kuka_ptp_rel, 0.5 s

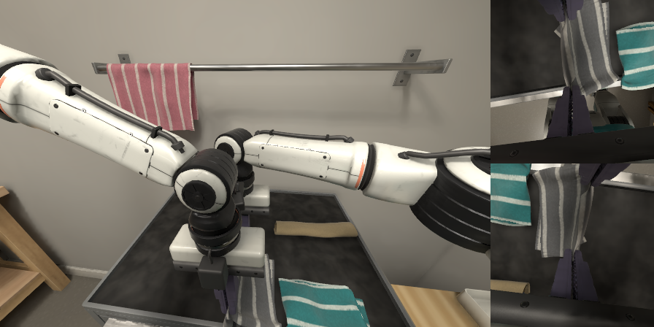R joints 103 -9 -96 69 107 -92 -111, 413 98 1026, -7 -7 -100, -14 99 -6, 4. L joints 136 29 -121 130 123 -60 89, 291 89 1035, -5 -7 -100, 15 -99 6, 3. Torso joints 402. Base. Head 15 28. Camera 158 24 1399, 85 23 -47, 26 -97 0

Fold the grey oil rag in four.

R: PTP_REL {A1 -2.67, A2 -4.04, A3 -0.60, A4 -3.42, A5 -1.51, A6 1.79, A7 0.54}
R: GRIP(4.0)
L: PTP_REL {A1 -1.20, A2 3.81, A3 -4.12, A4 3.78, A5 -4.49, A6 1.16, A7 -0.29}
L: GRIP(3.6)
